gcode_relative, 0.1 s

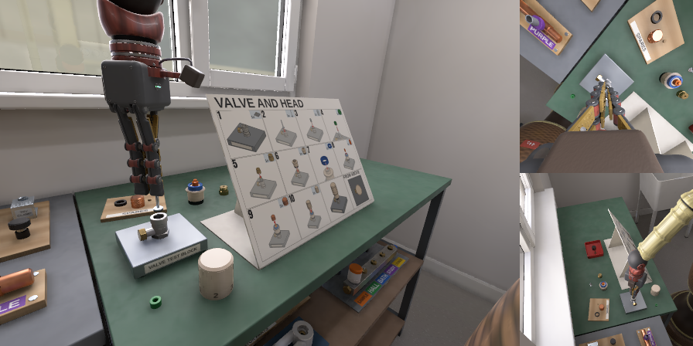R 560 -200 902, 0 0 -100, 38 -93 0, 3. Base. Camera 241 48 1046, 42 -85 -31, -89 -45 4

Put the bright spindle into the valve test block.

G91 G1 X-0.3 Y0.3 Z-1.8 A0.0 B0.0 C0.0 S0.0
